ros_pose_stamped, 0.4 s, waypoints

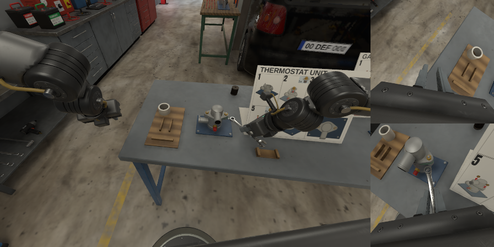R 473 -290 985, 51 26 -82, 45 -89 0, 12. L 540 216 1039, 54 9 -84, 16 -99 0, 23. Base. Head -7 48. Camera 129 -10 1430, 66 -8 -74, -12 -99 0
right_pose: {position: {x: 0.4735, y: -0.2898, z: 0.9847}, orientation: {x: -0.929, y: -0.218, z: -0.291, w: 0.070}}
right_gripper: {position: 0.0123}
left_pose: {position: {x: 0.5397, y: 0.2160, z: 1.0393}, orientation: {x: -0.956, y: -0.079, z: -0.283, w: 0.023}}
left_gripper: {position: 0.0226}
base: {forward: 0.0000, left: 0.0000, turn_left: 0.000}
head: {pan: -0.123, tilt: 0.838}

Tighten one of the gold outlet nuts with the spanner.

right_pose: {position: {x: 0.4866, y: -0.2688, z: 0.9889}, orientation: {x: -0.945, y: -0.134, z: -0.296, w: 0.041}}
right_gripper: {position: 0.0004}
left_pose: {position: {x: 0.5395, y: 0.2162, z: 1.0394}, orientation: {x: -0.956, y: -0.079, z: -0.283, w: 0.022}}
head: {pan: -0.124, tilt: 0.835}
